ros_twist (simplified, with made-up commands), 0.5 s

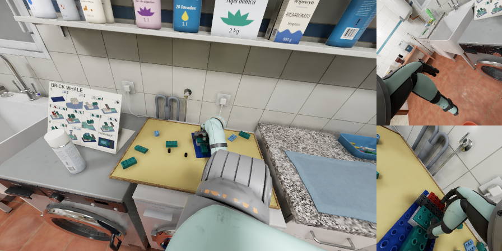R 202 -663 906, 6 -9 -99, 49 -87 11, 26, tips 13 13 91, 13 66 91, 5 37 60. L 540 148 1095, 0 0 -100, -100 0 0, 81, tips 13 10 103, 18 -89 104, 3 -90 105. Base. Head -66 36. Camera 69 -81 1431, 28 -74 -61, -91 -41 7

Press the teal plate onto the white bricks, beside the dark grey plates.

right_twist: {linear: {x: 0.003, y: -0.005, z: -0.048}, angular: {x: -0.04, y: 0.00, z: 0.00}}
right_gripper: {position: 0.027}
right_thumb: {thumb_x: 0.002, thumb_y: 0.000, thumb_z: -0.001}
right_index: {index_x: 0.000, index_y: 0.000, index_z: 0.000}
right_middle: {middle_x: 0.000, middle_y: 0.000, middle_z: 0.000}
left_twist: {linear: {x: -0.001, y: 0.004, z: 0.000}, angular: {x: 0.00, y: 0.00, z: 0.00}}
left_gripper: {position: 0.081}
left_thumb: {thumb_x: 0.000, thumb_y: 0.000, thumb_z: 0.000}
left_index: {index_x: 0.000, index_y: 0.000, index_z: 0.000}
left_middle: {middle_x: 0.000, middle_y: 0.000, middle_z: 0.000}
cmd_vel: {linear: {x: 0.000, y: 0.000}, angular: {z: 0.000}}
head: {pan: 0.00, tilt: 0.00}
